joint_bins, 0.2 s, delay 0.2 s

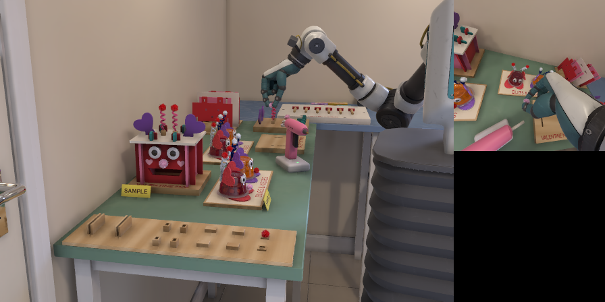R joints 23 40 118 43 -94 36, 498 -341 183, 3 25 -97, 98 -19 -2, 1, tips 16 35 125, 16 58 125, 6 44 66, -10 41 59, -22 41 53. Torso joints 360. Base. Camera 84 1068 434, 36 -90 -27, -93 -37 0

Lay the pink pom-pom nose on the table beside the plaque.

118 126 104 126 157 104 0 128 128 128 128 128 128 128 128 128 128 128 128 128 128 128 128 128 128 128
